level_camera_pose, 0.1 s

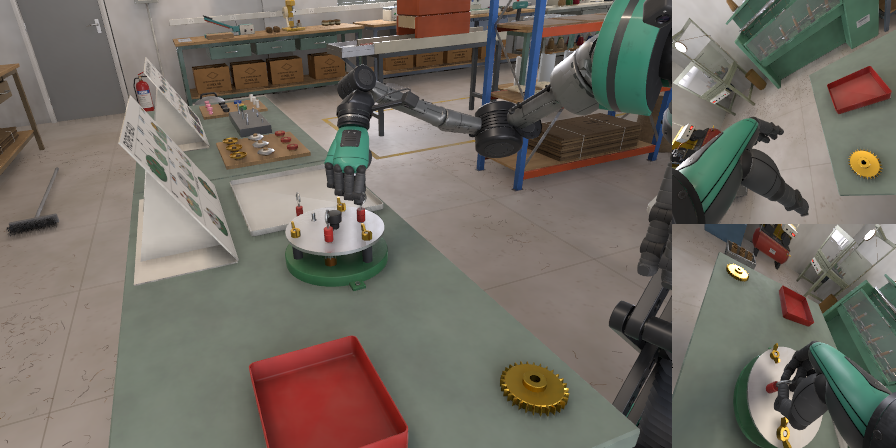R 21 364 789, 0 100 0, -20 0 -98, 0, tips 17 37 107, 19 53 108, 7 43 74, -10 41 66, -21 39 60. L 279 205 339, 0 100 0, 77 0 63, 96, tips 15 12 123, 21 -106 124, 4 -106 125, -13 -107 122, -28 -104 102. Camera 468, -3 46 89, 100 6 0
R505591447500600500480500402000t500500500i500500500m500500500r500500500l500500500 L570551335500600500577500563096t500500500i500500500m500500500r500500500l500500500

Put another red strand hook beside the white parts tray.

R505590447t500504500i500498500l501500499
